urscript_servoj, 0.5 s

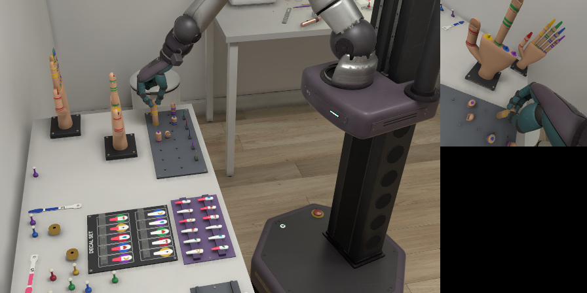R joints 61 44 32 104 -73 12 52, 505 -284 846, -5 3 -100, 90 -43 -6, 5, tips 13 38 123, 24 57 125, 5 59 126, -10 43 56, -22 42 50. Torso joints 653. Base. Camera 922 966 1629, -37 -72 -58, -90 44 1
servoj([1.0618, 0.7599, 0.5523, 1.8192, -1.2792, 0.2068, 0.9123])
rq_move(243)
set_thumb([0.013, 0.038, 0.123])
set_index([0.024, 0.057, 0.125])
set_middle([0.005, 0.059, 0.126])
set_ring([-0.010, 0.043, 0.056])
set_little([-0.022, 0.042, 0.050])
set_torso([0.653])
set_base([0.000, 0.000, 0.0000])

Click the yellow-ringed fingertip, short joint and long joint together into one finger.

servoj([1.0587, 0.7604, 0.5493, 1.8194, -1.2807, 0.2072, 0.9152])
rq_move(221)
set_thumb([0.012, 0.034, 0.123])
set_index([0.024, 0.061, 0.125])
set_middle([0.004, 0.064, 0.126])
set_ring([-0.011, 0.043, 0.055])
set_base([0.000, 0.000, -0.0001])
